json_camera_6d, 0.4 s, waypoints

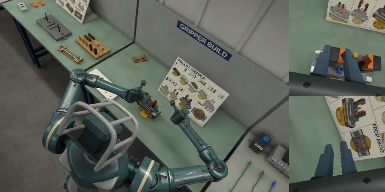R 225 107 1277, 22 -3 97, 73 -66 -19, 14. L 20 -5 1330, 43 -2 90, 70 63 -33, 24. Base. Camera 1253, 11 -56 -82
{"right": {"position": [0.225, 0.107, 1.277], "rotation": [-0.646, -0.754, 0.120, 0.731, -0.656, -0.188], "gripper": 0.014}, "left": {"position": [0.020, -0.005, 1.330], "rotation": [0.564, -0.775, -0.285, 0.702, 0.632, -0.328], "gripper": 0.024}, "base": [0.000, 0.000, 0.000]}

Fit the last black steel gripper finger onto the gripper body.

{"right": {"position": [0.224, 0.107, 1.277], "rotation": [-0.646, -0.754, 0.120, 0.730, -0.656, -0.189], "gripper": 0.014}, "left": {"position": [0.020, -0.006, 1.327], "rotation": [0.565, -0.772, -0.290, 0.695, 0.635, -0.336], "gripper": 0.034}, "base": [0.000, 0.000, 0.001]}
